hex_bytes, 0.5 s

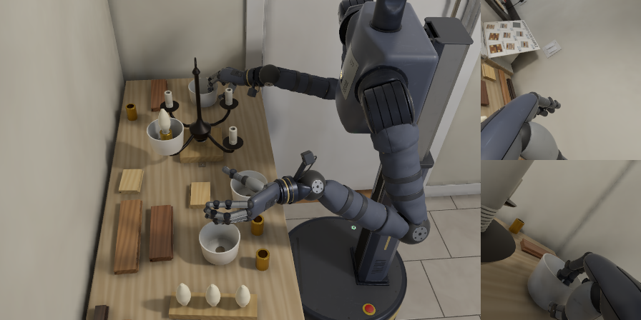R -84 1007 1407, -51 84 18, -80 -54 27, 26, tips 15 27 124, 24 67 126, 6 67 125, -10 40 66, -21 39 60. L -44 765 707, -95 -13 27, 27 1 96, 96, tips 15 12 123, 21 -106 124, 4 -106 125, -13 -107 122, -28 -104 102. Base. Camera 1894, 0 69 72, 100 0 0

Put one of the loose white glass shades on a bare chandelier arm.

800800800800800800ED2802858800801788801800797801800800800800800800800800800800800800000800800800800800800800800800800800800800800800800800800
